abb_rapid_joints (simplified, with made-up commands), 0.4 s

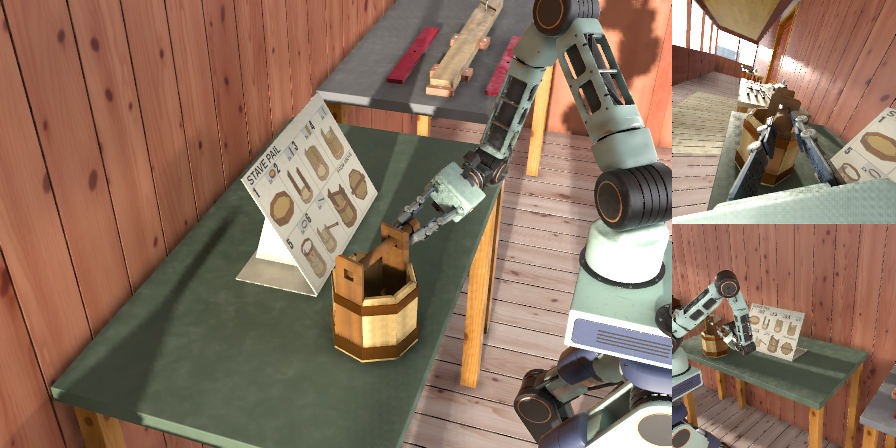R joints 52 44 20 131 69 79 -21, 408 80 996, 31 95 0, 80 -26 54, 26. Torso joints 320. Base. Camera 63 1266 1856, 32 -76 -57, -93 -37 -3
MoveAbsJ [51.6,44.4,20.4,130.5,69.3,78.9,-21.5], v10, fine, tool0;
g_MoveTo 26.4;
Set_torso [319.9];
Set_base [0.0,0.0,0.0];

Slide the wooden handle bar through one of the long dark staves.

MoveAbsJ [51.1,44.4,20.2,130.5,69.7,78.9,-21.0], v10, fine, tool0;
g_MoveTo 17.3;
Set_base [0.2,-0.2,0.0];
